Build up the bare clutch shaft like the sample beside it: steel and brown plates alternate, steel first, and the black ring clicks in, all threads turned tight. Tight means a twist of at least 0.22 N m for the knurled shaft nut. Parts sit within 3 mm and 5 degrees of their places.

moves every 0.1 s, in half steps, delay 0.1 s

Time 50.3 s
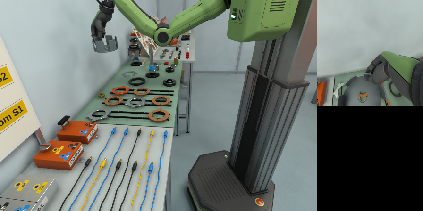C531 R426547478497592461430525567000t515540624i524552624m506554625r490543556e501544490

B500500477
B500500476
B500500476
B500500475
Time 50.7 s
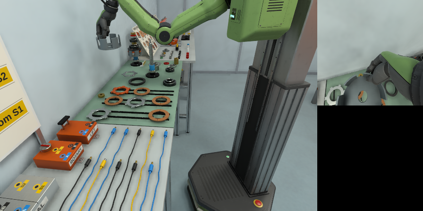C531 R428547490494592462434525571000t515540624i524552624m506554625r490543556e504544496

B500500475
R500494496 B500500475
B500500475
B500500474
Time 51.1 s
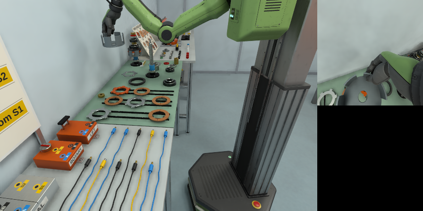C531 R432547503491592462440525576000t515540624i524552624m506554625r490543556e508544503

B500500473
B500500473
B500500474
B500500474
